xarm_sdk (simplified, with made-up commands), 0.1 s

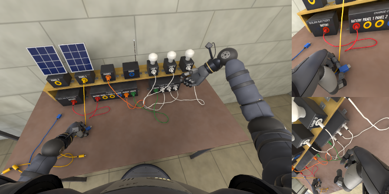R 565 -182 231, -17 95 -26, 28 -20 -94, 7, tips 18 31 106, 18 63 108, 6 44 74, -10 41 66, -21 39 59. L 374 353 -1, 24 -35 -91, -83 -56 -1, 5, tips 18 -32 107, 18 -59 109, 7 -44 67, -10 -40 60, -21 -40 54. Base. Head 0 53. Camera 124 0 655, 61 0 -80, 0 -100 0
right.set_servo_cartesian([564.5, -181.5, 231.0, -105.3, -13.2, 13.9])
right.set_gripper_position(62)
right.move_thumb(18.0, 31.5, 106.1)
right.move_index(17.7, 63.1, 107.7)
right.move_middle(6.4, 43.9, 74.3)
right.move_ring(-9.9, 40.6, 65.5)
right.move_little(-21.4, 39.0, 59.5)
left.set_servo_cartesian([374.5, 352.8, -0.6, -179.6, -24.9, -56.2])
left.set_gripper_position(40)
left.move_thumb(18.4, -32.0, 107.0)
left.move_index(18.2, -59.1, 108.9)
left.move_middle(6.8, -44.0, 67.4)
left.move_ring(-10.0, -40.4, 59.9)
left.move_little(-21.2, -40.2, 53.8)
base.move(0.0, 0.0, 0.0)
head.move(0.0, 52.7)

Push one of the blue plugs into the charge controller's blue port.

right.set_servo_cartesian([564.7, -181.4, 230.9, -105.3, -13.2, 13.9])
right.set_gripper_position(65)
right.move_thumb(18.1, 31.4, 106.1)
right.move_index(17.9, 62.9, 108.4)
right.move_middle(6.3, 44.1, 74.5)
right.move_ring(-9.9, 40.6, 65.7)
right.move_little(-20.8, 39.2, 59.2)
left.set_servo_cartesian([375.6, 349.3, 2.3, -179.7, -24.9, -56.0])
left.set_gripper_position(0)
left.move_thumb(20.4, -54.9, 92.9)
left.move_index(23.1, -36.9, 93.3)
left.move_middle(6.8, -44.0, 65.4)
left.move_ring(-10.0, -41.0, 58.2)
left.move_little(-21.1, -40.3, 52.1)
